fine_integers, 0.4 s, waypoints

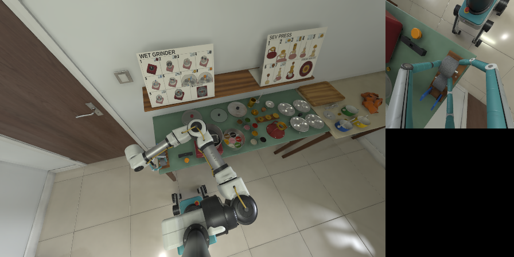R 420 138 66, 0 -34 -94, 1 94 -34, 52, tips 0 -29 199, 29 17 199, -29 18 199. Base. Camera 119 -17 1015, 48 -12 -87, -25 -97 0
42000,13775,6632,130,30940,-5390,5210,0,-2928,19868,2909,1734,19906,-2927,1769,19922,0,0,0

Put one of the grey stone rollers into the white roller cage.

43725,2156,16131,644,30978,-5531,3756,0,-1643,19548,1288,741,19478,-1147,662,19432,2,-9,1
